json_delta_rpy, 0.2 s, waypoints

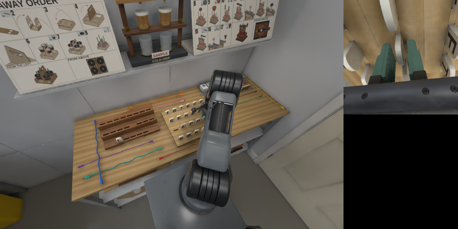R 453 -300 52, 0 0 -100, 100 2 0, 21. Base. Camera 10 137 804, 57 -24 -79, -38 -92 0

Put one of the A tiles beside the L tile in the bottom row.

{"arm": {"position": {"x": -1.0, "y": 0.4, "z": -9.1}, "rotation": {"roll": -0.1, "pitch": -0.2, "yaw": 0.0}}}
